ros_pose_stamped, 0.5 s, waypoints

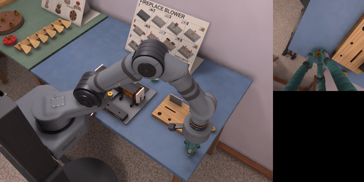R 337 -449 20, 0 0 -100, 26 97 0, 25. Base. Camera -143 -593 940, 49 43 -76, 63 -78 -3
pose: {position: {x: 0.3367, y: -0.4491, z: 0.0202}, orientation: {x: -0.130, y: -0.992, z: -0.002, w: 0.002}}
gripper: {position: 0.0249}
base: {forward: 0.0000, left: 0.0000, turn_left: 0.000}

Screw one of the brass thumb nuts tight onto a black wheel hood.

pose: {position: {x: 0.3459, y: -0.4280, z: 0.0799}, orientation: {x: -0.074, y: -0.997, z: -0.004, w: -0.001}}
gripper: {position: 0.0133}
